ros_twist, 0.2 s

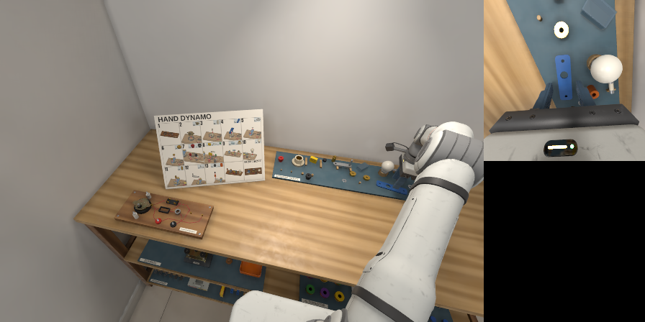R 694 -306 53, -1 0 -100, 98 -21 0, 46. Base. Camera 3 169 730, 69 16 -71, 23 -97 0

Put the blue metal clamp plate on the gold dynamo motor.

twist: {linear: {x: 0.001, y: 0.000, z: -0.051}, angular: {x: 0.00, y: 0.00, z: 0.00}}
gripper: {position: 0.046}
cmd_vel: {linear: {x: 0.000, y: 0.000}, angular: {z: 0.00}}
